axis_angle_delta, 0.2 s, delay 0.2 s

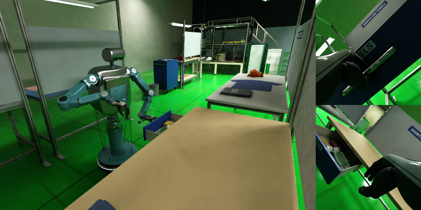R 435 -189 908, 28 12 -95, 86 40 30, 28, tips 15 25 125, 21 68 125, 4 68 126. L 480 162 677, 76 4 -64, -64 -2 -76, 0, tips 13 -42 122, 21 -47 123, 4 -44 121. Base. Camera 1432 -1012 1435, -59 73 -34, 79 62 -3

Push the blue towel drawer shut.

right position: 0.0 0.0 0.0; thumb: 0.0 -0.1 0.0; index: 0.0 0.1 0.0; middle: 0.0 0.0 0.0
left position: 4.3 0.3 0.6; rotation: -0.50 0.77 0.40 0.4; thumb: 0.6 -3.2 -1.7; index: -0.2 1.7 -1.0; middle: 0.1 0.2 -0.1
base: 0.0 0.0 0.0
